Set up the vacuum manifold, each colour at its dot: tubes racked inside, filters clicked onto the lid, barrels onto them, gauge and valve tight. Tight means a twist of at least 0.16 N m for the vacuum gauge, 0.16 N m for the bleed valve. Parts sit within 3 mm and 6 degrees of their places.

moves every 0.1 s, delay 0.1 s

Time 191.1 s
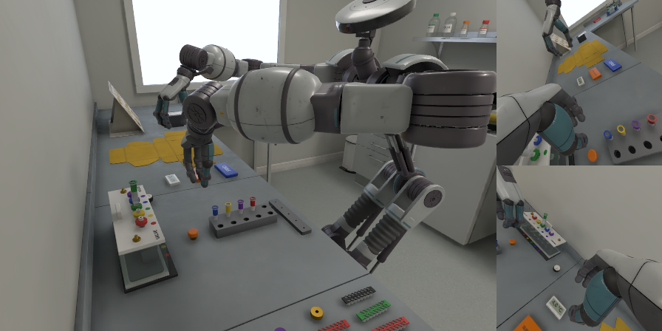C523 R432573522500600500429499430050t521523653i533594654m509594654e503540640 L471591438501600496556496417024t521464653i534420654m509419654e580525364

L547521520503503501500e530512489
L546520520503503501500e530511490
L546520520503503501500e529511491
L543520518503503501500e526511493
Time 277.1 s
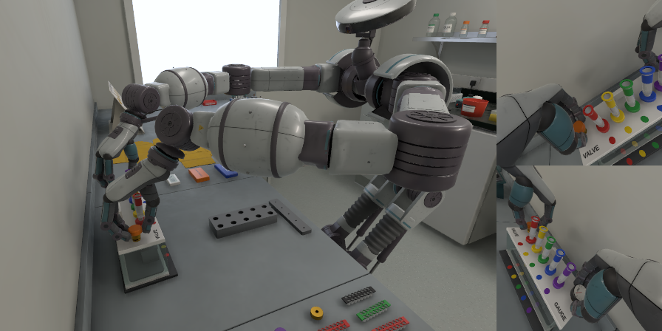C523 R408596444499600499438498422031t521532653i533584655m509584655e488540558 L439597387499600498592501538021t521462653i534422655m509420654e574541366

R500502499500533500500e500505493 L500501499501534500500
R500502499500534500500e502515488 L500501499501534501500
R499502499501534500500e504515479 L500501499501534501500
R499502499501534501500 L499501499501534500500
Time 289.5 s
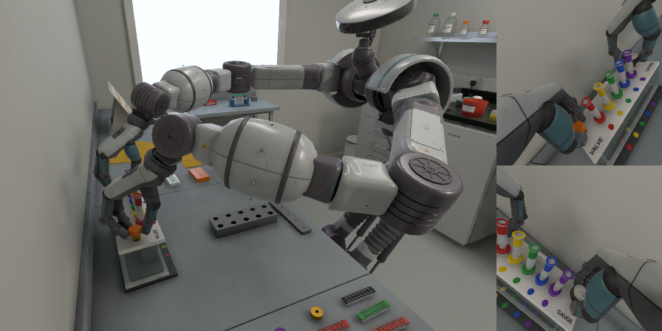C523 R408596444499600499414499449032t522532653i534584655m509584655e488537558 L440597387499600499600501502021t522461653i534421655m508419654e576563367

R499502500501538501500 L499501498501538500500
R499502500502538501500 L499501498501538500500
R500502500502530500500 L499501499501530500500
R500501500501516500500 L499501500501516500500
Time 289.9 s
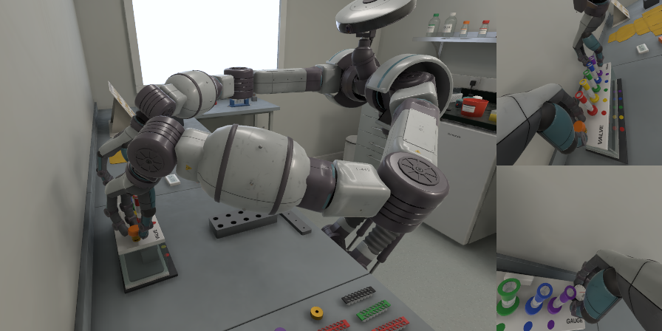C523 R408596443499600499400499500032t522532653i534584655m509583654e491541547 L440597386498600500586501450021t522461653i534421655m508419654e572564370

hold
hold
Rt501510498i499496499m500495498 Lt500491497i499506498m500504499
Rt500503500i500498500m500498500 Lt500497499i500502499m500501499
Rt500499500i500501500m500501500 Lt500501500i500499500m500499500
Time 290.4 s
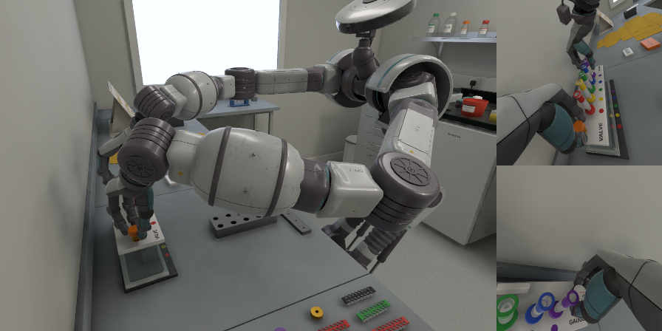C523 R408596443499600500400499509032t522531653i533584655m509583654e492541543 L440597386499600501582502443021t522462653i534421655m508419654e569565371

hold
Rt500499500i500501500m500501500 Lt500501500i500499500m500499500
Ri500501500m500501500 Li500499500m500499500
R500501500t500497500i500503500m500503500 L500500500t500503500i500496500m500496500
Rt500496500i500505500m500504500 Lt501504500i500496500m500495500
Ri500504500 Lm500497500
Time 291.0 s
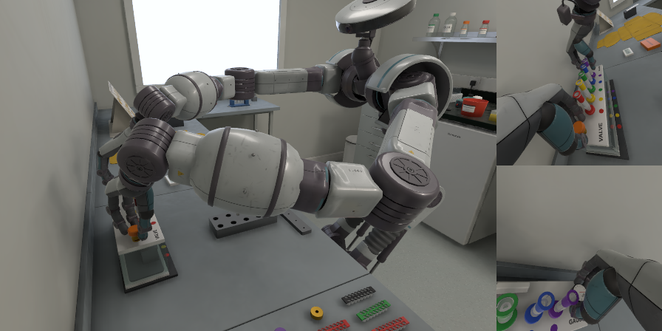C523 R408597444499600500400499509038t522528653i534587655m509586655e492541543 L440597386499600501582502443028t522465653i534418655m508416654e569565371

Rt500499500m500503500 Lt500503500i500497500
R500500500500497500500 L500500500500497500500m500501501
R500500500500484500500 L500500500500484500500i499499500
R500500501500469500500 L500500500500469500500e520493488
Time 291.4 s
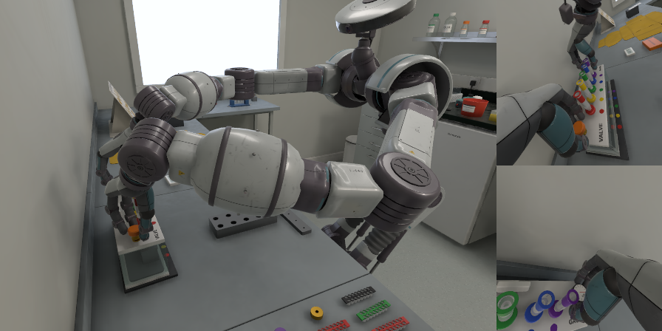C523 R408597443499600500400499504044t522526653i534590655m509590655e492541543 L439597386499600501584501446034t522469653i534415655m508414654e569565371

R499499502499462500500e491503536 L501499501499462500500e520497490
R499498502499460500500e493502531 L501498503499460500500
R499499502499460499500e495501523 L500500502500460501500
R500501501499461499500e497497517 L499501500500461501500
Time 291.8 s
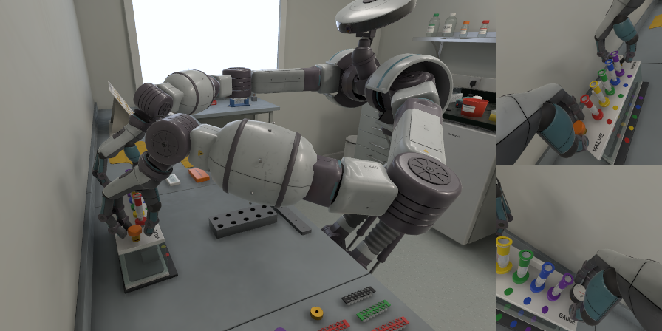C523 R408596444498600501412499452044t522526653i534590655m509590655e489542555 L440596387500600500600500498034t522469653i533415655m508415655e576563368

R498499500498464499500 L499500500500463500500
R498498500498465499500e501510496 L499500501499465500500
R499500500499467499500 L499500501499467500500
R499499500499470500500 L499500501499470500500
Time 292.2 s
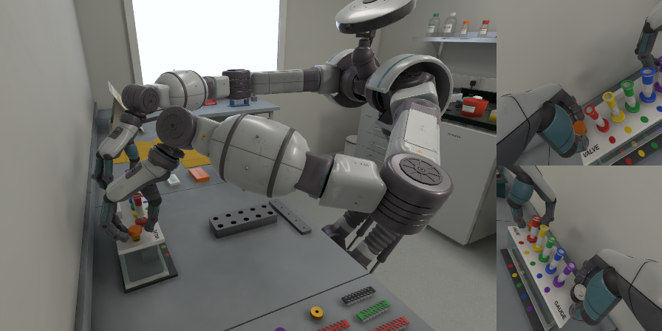C523 R408596444499600499449499414044t522526653i534590655m509590655e488544558 L439597387499600500587501549034t522469653i533415655m508415655e574564369

R500501500500473500500 L499500500499472499500
R498499500500475500500 L499500500499474499500
R499499499500475499500 L499499501499475499500
R500500500500482499500 L500500500499482499500
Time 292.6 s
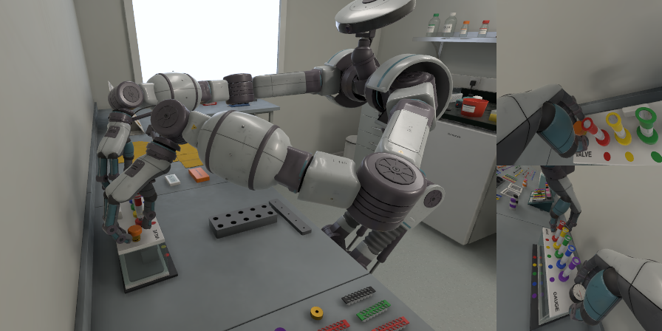C523 R407596444499600499486498401044t522526653i534590655m509590655e491547548 L439596387499600500561501579034t522469653i533415655m508415655e565566373

R502500499 L500500500499491500500
L500500500499498500500
hold
hold
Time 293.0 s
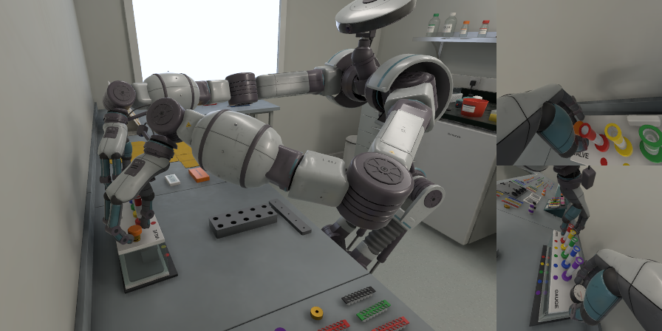C523 R408596444500600498497498400044t522526653i534590655m509590655e494546537 L439596387499600499551501586034t522469653i533415655m508415655e561567376

hold
R499501499 L500501499
L500501499e500496499
hold
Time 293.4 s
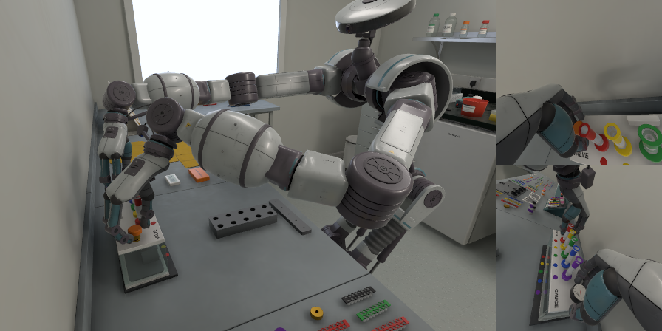C523 R408597444500600499497499400044t522526653i534590655m509590655e494546537 L439597387499600499551501586034t522469653i533415655m508415655e561567376

hold
L500500500
hold
Rt500503500i500497500m500497500 Lt499498500i500503500m501503500
Rt500505500i500494500m500495500 Lt499496500i500505500m501505500
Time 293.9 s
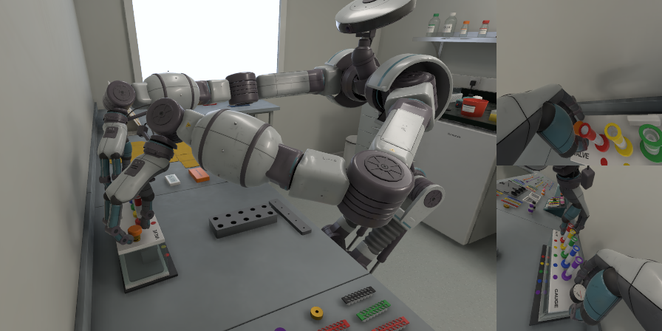C523 R408597444500600499497499400044t522526653i534590655m509590655e494545536 L439597386499600499551502586034t522469653i533415655m508415655e561566376

Rt500505500i500494500m500495500 Li500505500m500505500
Rt500504500i500494500m500495500 Lt500496500i500505500m500506500
Rt499500500i500499500m500495500 Lt500497500i500505500m500506500
Rt500501499i500497499m500499499 Lt500501500i500501500m500502500
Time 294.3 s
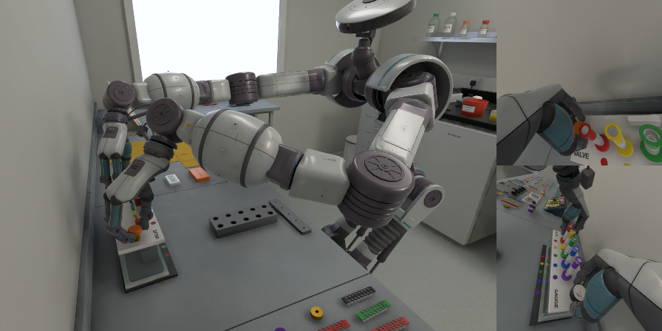C523 R408596444500600499497499400034t522530653i534585655m509584655e494545536 L439597386499600499551502586024t521465653i534421655m509421655e561566376

Rt500507499i499495499m500497499 Lt500496499i500502499m500502499
Rt501511498i499493498m500496498 Lt501490498i499504499m499503498
Ri499494499 Lt501485496i499506498m499506497
Ri499493498m500495498 Li499506498
R499499500500502501500t501510498 L500500500500503500500t501486497i499508498m500507498
R499500500500511501500e489501530 L500500500500512500500
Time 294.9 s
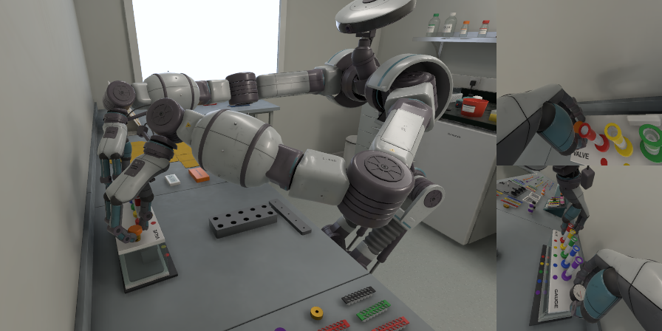C523 R408597444500600499496499400032t522531653i534584655m509584654e494545536 L439597387499600499551501586021t521463653i533422654m508422654e561566376

R500500501500520500500 L501500500500520500500
R501500502500524500500t501512498i499493499m499495499 L501500501500524500500i499507498m500507497
R501501501499524500500t501513497 L501500500500524500500
R500501501499526500500t502514497i499491498m499493498 L500501499501527500500
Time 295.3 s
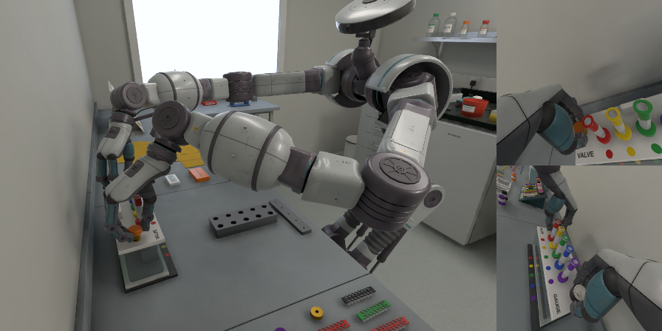C523 R408596444499600500469499405032t521532653i534584655m509584654e490546550 L439597386499600498573502568021t521463653i534422655m509422655e567565373

R500501501499530500500 L500501500501530500500e520491488
R501501501500532500500t502513497 L500501500501532501500
R501501501500533500500m500494498e499493507 L500501499501534501500
R500502500500535500500e500508496 L500501499501536500500
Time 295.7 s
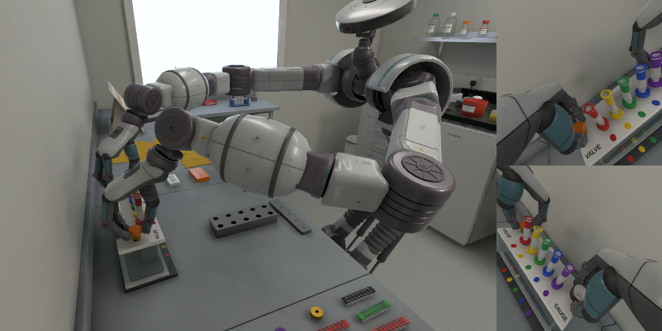C523 R408596444499600499432499427031t521532653i534584655m509584654e488540559 L439597386499600499595501530021t521463653i534422655m509422655e574563368

R500501500501538501500e503513489 L500501499501537500500
R500501500501539501500 L500501499501538501500
R501501499501539500500 L500501499501539501500
R500501500501539500500 L499501499500539500500e481501510
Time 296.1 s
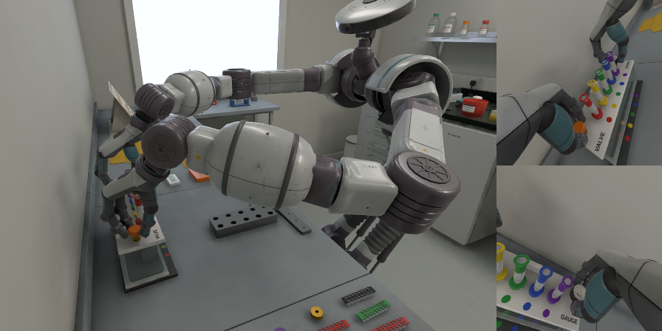C523 R408597444499600499404499473031t521532653i534584655m509583654e489543555 L439597386498600500597501476021t521463653i534422655m509422655e576563368

R500501500502531501500 L499501500500531500500
R500501500502516501500 L499501500500517500500
R500501500501505500500
hold
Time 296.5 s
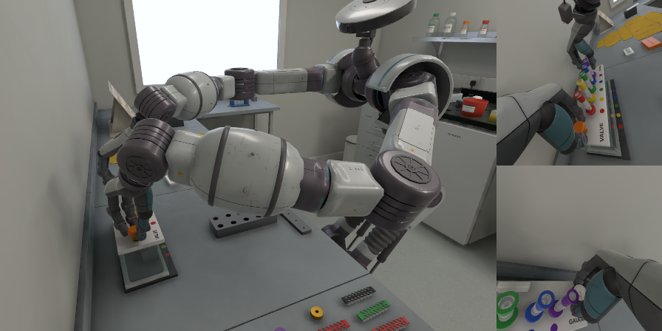C523 R408597444498600500400498508031t521532653i534584655m509583654e492541544 L439597386498600501582502442021t522463653i534422655m509422654e569563371

hold
Rt502508499i499495499m500497499 Lt500493498i499504499m500504499
Rt500501500i500499500m500499500 Lt500499500i500501500m500501500
Rt500499500i500501500m500501500 Lt500501500i500499500m500499500
hold
Rt500499500i500501500m500501500 Lt500501500i500499500m500499500
Ri500501500m500501500 Li500498500m500499500
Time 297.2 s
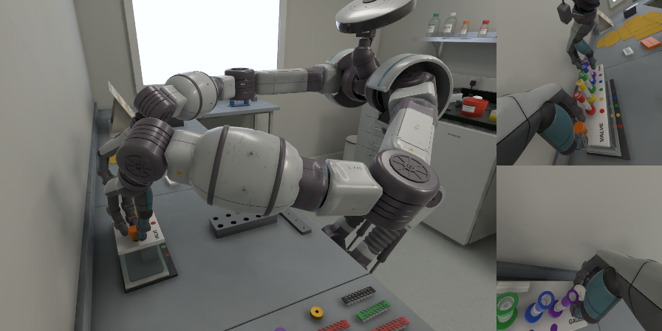C523 R408597444499600500400499508035t521530653i535585655m509585654e492542543 L439597386498600500582501442024t521465653i534421655m509421655e569563371

Rt500496500i500505500m500505500 L500500500t500504500i500495500m500495500
Rt500495500i499506500m500505500 Lt500505500i500494500m500493500
Ri499504500 Li500496500
Rt501499500i499501500 Lt500501500m500498500
hold
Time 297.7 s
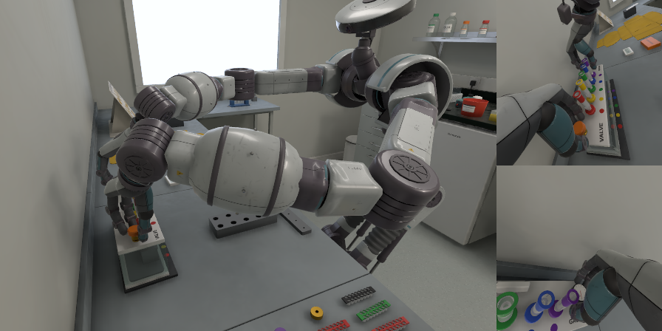C523 R408597444499600500400499508044t521525653i534591655m509590654e492542543 L439597386498600500582501442035t521470654i534415655m509414655e569563371

hold
R500500500500493500500 L500500500500492500500
R500500500500478500500 L500500500500477500500
R500500502500466500500e491503536 L501500501500465500500
R500499503499461500500e491499536 L501499502500461500500e516507494
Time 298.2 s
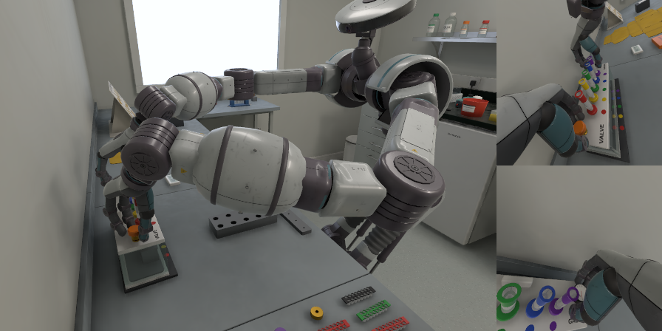C523 R408597443499600501400499494044t521526653i533591655m509590654e491542547 L439597386499600500590501455035t521470654i534415655m509414655e572563370

R499498502499460499500 L500498502500460500500e508512499
R498500501499460499500e496500520 L500500501500460500500
R498501500499462499500e498497511 L499500500500462501500
R498498500498465500500 L499500501499465501500
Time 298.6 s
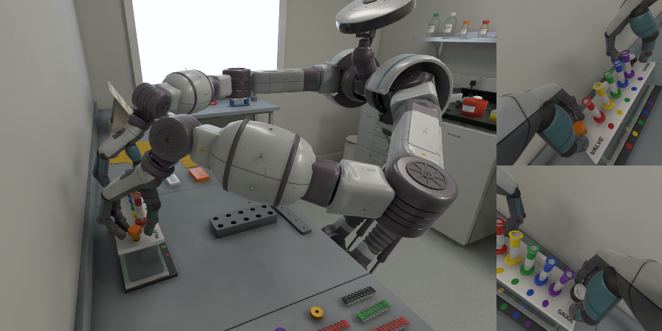C523 R409597444499600501419499441044t521526653i533591655m509590654e488543558 L439597386499600500599501512035t521470654i534415655m509414655e576566368

R499498500498467499500 L500499501499467500500
R499501501499469499500 L500500501499469499500
R499500500499471499500 L499500501499471499500
R499501499500474500500 L499500500499473499500
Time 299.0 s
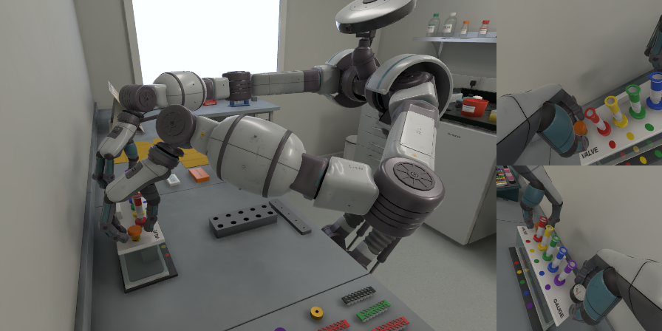C523 R408596444499600499456499410044t521526653i533591655m509590654e489546556 L439597386499600500582501557035t521470654i534415655m509414655e571567371

R499500499500475500500 L500499500499474499500
R500499499500477500500 L500499500499476499500e481500512
R501499499500485500500 L500499501499485500500
R501500500501494500500 L500499501
